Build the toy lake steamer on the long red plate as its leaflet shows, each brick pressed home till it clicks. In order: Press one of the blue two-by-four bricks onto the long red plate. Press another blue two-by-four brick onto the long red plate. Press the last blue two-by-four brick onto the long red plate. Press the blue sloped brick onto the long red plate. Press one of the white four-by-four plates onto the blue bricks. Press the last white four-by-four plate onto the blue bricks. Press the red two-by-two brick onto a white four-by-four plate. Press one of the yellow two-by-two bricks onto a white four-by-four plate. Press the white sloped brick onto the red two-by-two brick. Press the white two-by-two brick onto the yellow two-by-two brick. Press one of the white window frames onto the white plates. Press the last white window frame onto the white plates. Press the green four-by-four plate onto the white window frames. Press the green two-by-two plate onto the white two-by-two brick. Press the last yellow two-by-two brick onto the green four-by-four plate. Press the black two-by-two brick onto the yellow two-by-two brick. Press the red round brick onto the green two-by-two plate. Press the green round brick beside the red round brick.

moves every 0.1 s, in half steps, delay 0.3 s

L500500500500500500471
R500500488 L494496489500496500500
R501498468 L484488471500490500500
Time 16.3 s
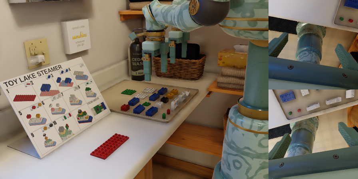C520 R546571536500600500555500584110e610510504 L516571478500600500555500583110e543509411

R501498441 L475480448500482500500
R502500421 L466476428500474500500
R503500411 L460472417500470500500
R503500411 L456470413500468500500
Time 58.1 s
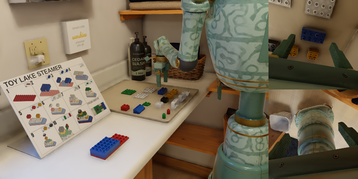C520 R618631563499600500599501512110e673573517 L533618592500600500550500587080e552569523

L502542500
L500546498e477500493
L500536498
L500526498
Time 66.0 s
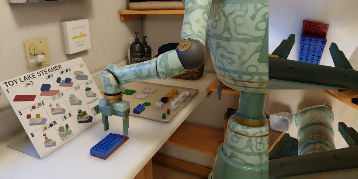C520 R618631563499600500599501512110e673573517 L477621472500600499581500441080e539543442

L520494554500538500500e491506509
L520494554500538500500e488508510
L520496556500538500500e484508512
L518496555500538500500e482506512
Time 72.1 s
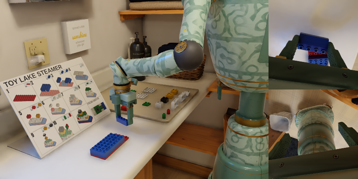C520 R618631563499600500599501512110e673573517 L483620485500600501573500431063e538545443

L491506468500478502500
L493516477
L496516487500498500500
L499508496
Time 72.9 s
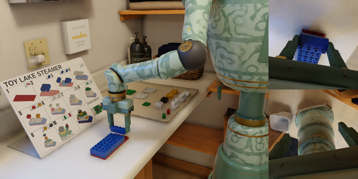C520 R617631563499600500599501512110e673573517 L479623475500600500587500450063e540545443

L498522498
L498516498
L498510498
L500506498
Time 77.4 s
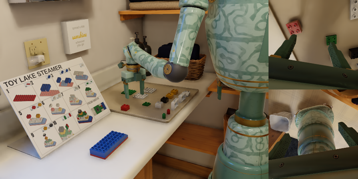C520 R618631563499600500599501512110e673572517 L496616551501600499580500559075e536569492

L520496586500464500500
L517498579500466502500
L515504565502474500500
L509510546502486500500
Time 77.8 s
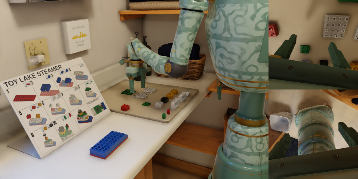C520 R618631563499600500599501512110e673573517 L500615570501600500560500580075e539570511

L506512527
hold
hold
hold
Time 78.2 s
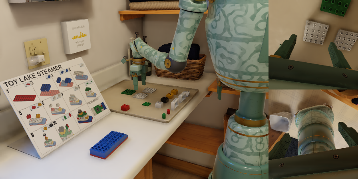C520 R618631563499600500599501512110e673573517 L503617581500600500550500587075e540568520

hold
L500522500
L500542500
L500544500
L500538498
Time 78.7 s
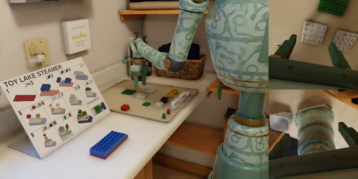C520 R618631563499600500599501512110e673573517 L503618582500600500550500587075e539568520

L500528498
L500516500
L502506500
hold
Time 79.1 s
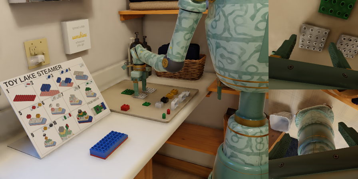C520 R618631563499600500599501512110e673573517 L503627582500600500550500587075e537568518

hold
L500500500
L500500500500500500460
L500500500500500500460
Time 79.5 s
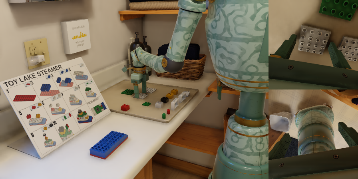C520 R618631563499600500599501512110e673573517 L503629582500600500550500587075e537568518

L500498500500500500460
L500500498500500500490
L500496500500500500490
L499478496500500500490
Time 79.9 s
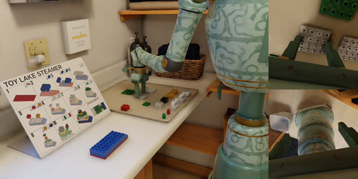C520 R618631563499600500599501512110e673573517 L503629582500600500550500587056e537568518

L498460490500498500500
L488458458500486500500
L479466424498474500500e517512454
L474480403498468500500
L471492397498464500500
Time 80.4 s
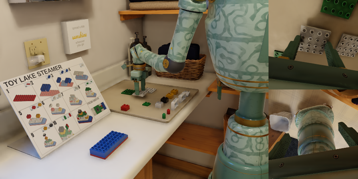C520 R618631563499600500599501512110e673573517 L501622578500600501546499589056e539569516

L471498397498464500500
L471498397498464500500
L473498395498464500500
L471498395498464500500
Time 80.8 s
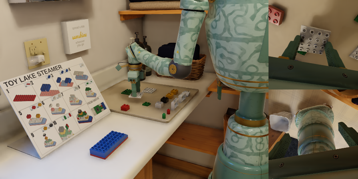C520 R617631563499600500599501512110e673573517 L496619559500600501526499597056e543571506

L471498397500464500500
L471498397500464500500e509496451
L473498397498464500500e505494452
L473496397498464500500
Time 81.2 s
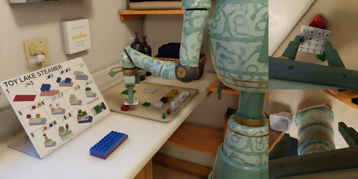C520 R618631563499600500599501512110e673573517 L489619534500600501496499600056e548572493

L471496397498464500500
L471498397498464500500
L473498399500464502500
L473496397500464502500
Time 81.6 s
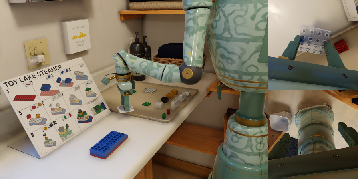C520 R618631563499600500599501512110e673573517 L483618515501600500472500596056e548571485

L471496397500464500500
L471496397498464500500
L471498399498466500500
L473498399498466502500
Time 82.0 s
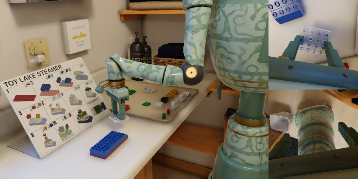C520 R618631563499600500599501512110e673573517 L476618489501600501444500583056e547568476

L473496397498464502500
L473498399500464500500
L475502411500470500500
L479506426498476502500
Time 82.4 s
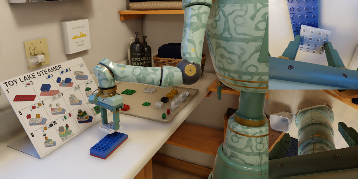C520 R617631563499600500599501512110e673573517 L471617470500600500426500568056e543566471

L487512452498486502500
L496516475
L499512492
hold
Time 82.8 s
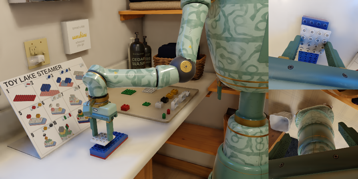C520 R617631563499600500599501512110e673573517 L465619451500600501413500550056e536561464

hold
hold
hold
hold
L500500502
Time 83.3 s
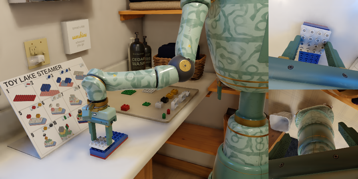C520 R618631563499600500599501512110e673573517 L465620450500600500413500550056e536560464

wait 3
L500506502500498500500
L500510502500496500500
L500510502500496500500
L500506500
L500504500
